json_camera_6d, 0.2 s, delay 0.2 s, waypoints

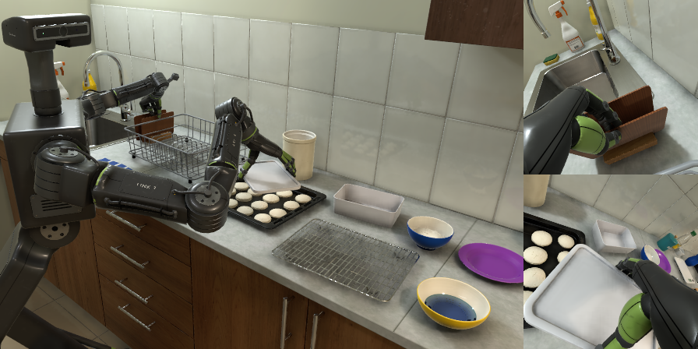R 11 5 1247, -2 92 39, 95 -11 30, 96, tips 16 -26 115, 22 120 115, 4 120 117, -12 120 115, -28 112 97. L -467 -265 1965, 10 76 64, 78 34 -53, 1, tips 15 -37 124, 24 -53 126, 6 -53 126, -10 -40 66, -21 -39 59. Base. Camera 1575, 3 -92 -40
{"right": {"position": [0.011, 0.005, 1.247], "rotation": [-0.323, -0.380, 0.867, 0.946, -0.108, 0.305], "gripper": 0.096, "thumb": [0.016, -0.026, 0.115], "index": [0.022, 0.120, 0.115], "middle": [0.004, 0.120, 0.117], "ring": [-0.012, 0.120, 0.115], "little": [-0.028, 0.112, 0.097]}, "left": {"position": [-0.467, -0.265, 1.965], "rotation": [0.616, -0.552, 0.561, 0.781, 0.336, -0.527], "gripper": 0.001, "thumb": [0.015, -0.037, 0.124], "index": [0.024, -0.053, 0.126], "middle": [0.006, -0.053, 0.126], "ring": [-0.010, -0.040, 0.066], "little": [-0.021, -0.039, 0.059]}, "base": [0.000, 0.000, 0.000]}

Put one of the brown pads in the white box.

{"right": {"position": [0.011, 0.005, 1.247], "rotation": [-0.332, -0.379, 0.864, 0.943, -0.112, 0.314], "gripper": 0.096, "thumb": [0.013, -0.023, 0.116], "index": [0.022, 0.111, 0.119], "middle": [0.005, 0.113, 0.119], "ring": [-0.012, 0.114, 0.116], "little": [-0.028, 0.112, 0.097]}, "left": {"position": [-0.447, -0.305, 1.933], "rotation": [0.622, -0.552, 0.555, 0.775, 0.339, -0.532], "gripper": 0.000, "thumb": [0.016, -0.050, 0.120], "index": [0.022, -0.046, 0.123], "middle": [0.006, -0.048, 0.122], "ring": [-0.010, -0.040, 0.063], "little": [-0.021, -0.039, 0.057]}, "base": [0.000, 0.000, 0.000]}
